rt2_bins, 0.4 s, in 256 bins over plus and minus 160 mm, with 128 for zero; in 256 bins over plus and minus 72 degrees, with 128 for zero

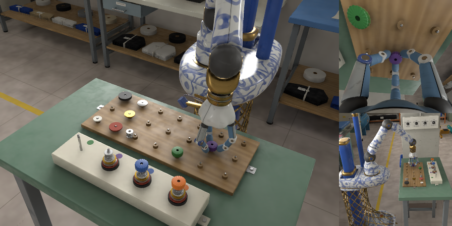R 470 178 914, 0 -1 -100, -93 37 -1, 26, tips 0 -21 147, 18 10 146, -18 10 146. Base. Camera 1065 374 1498, -69 -38 -62, -50 87 2

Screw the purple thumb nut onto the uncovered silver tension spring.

0 128 128 137 128 128 128 235 128 128 128 128 128 128 128 128 128 128 128 128
